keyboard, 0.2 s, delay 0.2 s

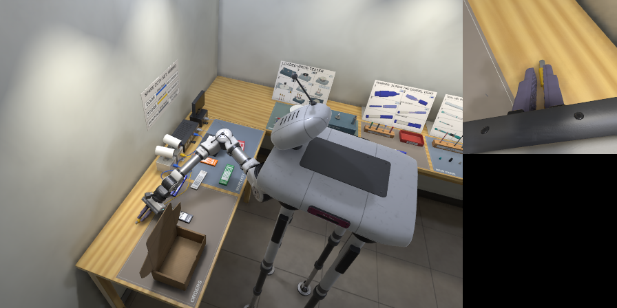R -374 1245 791, -61 62 -50, -75 -25 61, 11. Base. Camera 1276, 4 70 71, 100 -6 0

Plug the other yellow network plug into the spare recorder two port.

> a6 r1 w4 k4 l5
